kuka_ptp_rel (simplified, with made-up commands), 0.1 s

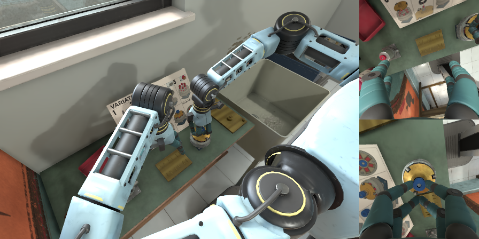R joints 99 -2 -111 89 -80 70 99, 384 81 103, 0 -1 -100, -98 20 -1, 17, tips 18 -16 130, 19 17 130, -19 4 130, -19 -4 130. L joints 82 81 -75 135 -87 96 -54, 344 276 197, 0 0 -100, -30 -95 0, 112, tips 19 67 131, 19 -66 131, -19 -66 131, -19 66 131. Torso joints 655. Base. Camera 99 391 684, 50 -38 -78, -59 -80 1

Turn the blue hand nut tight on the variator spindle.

R: GRIP(2.2)
